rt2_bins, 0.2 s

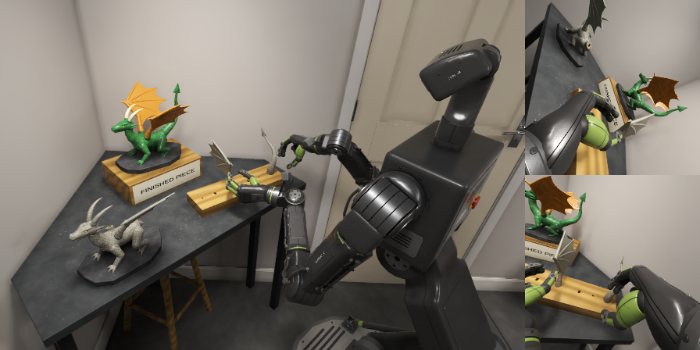R 488 -33 163, 40 20 -90, 90 -29 34, 40, tips 15 19 124, 23 74 125, 6 74 125, -10 40 66, -21 39 60. L 570 124 123, 97 -22 10, -23 -96 16, 23, tips 15 -28 125, 24 -66 125, 6 -66 125, -10 -41 66, -21 -39 60. Base. Camera -135 783 771, 55 -62 -55, -71 -70 8

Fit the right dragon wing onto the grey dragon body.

0 128 128 128 128 128 128 149 128 128 128 128 128 128 128 128 128 128 128 128 128 128 128 141 125 130 128 126 128 194 128 128 128 128 128 128 128 128 128 128 128 128 128 128 128 128 128 128
